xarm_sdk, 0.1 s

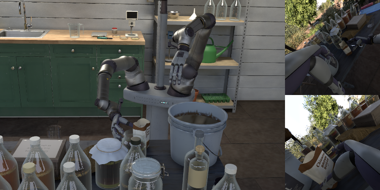R 744 75 77, 22 94 -26, 97 -22 1, 106, tips 16 -12 136, 28 115 137, 5 116 138, -18 116 134. L 501 231 312, 0 0 -100, -100 0 0, 106, tips 17 12 136, 28 -115 137, 6 -116 138, -18 -116 134. Camera 2185 616 856, -89 -30 -35, -33 94 3
right.set_servo_cartesian([744.3, 75.2, 76.7, 178.5, -74.7, 78.6])
right.set_gripper_position(850)
right.move_thumb(16.5, -12.2, 135.7)
right.move_index(28.4, 114.8, 137.3)
right.move_middle(5.5, 115.8, 137.8)
right.move_ring(-17.6, 115.8, 133.9)
left.set_servo_cartesian([500.7, 230.7, 312.2, 180.0, 0.0, -90.0])
left.set_gripper_position(850)
left.move_thumb(16.5, 12.1, 135.8)
left.move_index(28.4, -114.9, 137.3)
left.move_middle(5.5, -115.6, 137.8)
left.move_ring(-17.6, -116.1, 133.8)

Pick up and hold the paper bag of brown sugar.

right.set_servo_cartesian([750.2, 96.7, 68.7, 178.3, -74.7, 78.7])
right.move_thumb(16.4, -12.1, 135.7)
right.move_index(28.4, 114.7, 137.3)
left.set_servo_cartesian([500.6, 230.7, 312.2, 180.0, 0.0, -90.0])
